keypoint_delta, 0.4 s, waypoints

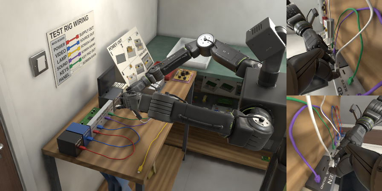R -79 779 1239, -72 64 25, -36 -4 -93, 8, tips 10 24 104, 13 52 106, 6 37 56, -8 35 49, -18 34 45. L -112 780 1155, -71 64 29, -35 3 -93, 8, tips 10 -24 104, 13 -52 105, 6 -37 56, -8 -35 49, -18 -34 45. Base. Camera 851, 0 53 85, 100 -1 0

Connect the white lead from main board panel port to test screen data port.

R482529503501503493506504508t501507498i501492498m500500500r500501499l500500500 L486534513500495509495496495t501493498i501507498m500500500r500500499l500500500
